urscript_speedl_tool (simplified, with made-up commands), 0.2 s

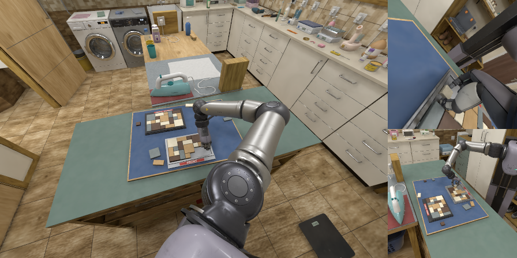R 61 603 362, 0 100 0, 22 0 -98, 17, tips 13 19 104, 13 60 105, 6 37 54, -8 36 48. Base. Head -57 52. Camera 636, 0 79 61, 100 0 0

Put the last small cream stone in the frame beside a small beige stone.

speedl(in_tool([0.006, 0.001, -0.011, 0.27, -0.01, 0.00]), a=5)
rq_move(198)
set_thumb([-0.005, 0.000, 0.000])
set_index([0.000, 0.007, 0.000])
set_middle([0.000, 0.001, 0.015])
set_ring([0.000, -0.003, 0.009])
set_base([0.000, 0.000, 0.00])
set_head([0.00, 0.00])
